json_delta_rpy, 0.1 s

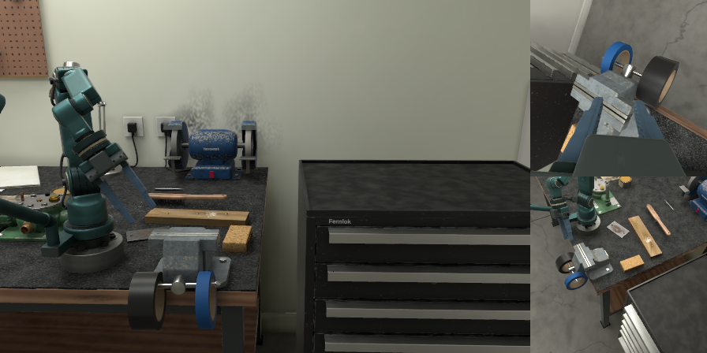R 190 -152 190, 56 -4 -83, -78 -35 -51, 39. Camera 521 -980 511, -9 96 -28, 100 10 0

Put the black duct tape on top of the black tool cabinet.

{"arm": {"position": {"x": -2.8, "y": -7.2, "z": -5.6}, "rotation": {"roll": 5.1, "pitch": 2.2, "yaw": -8.0}}}
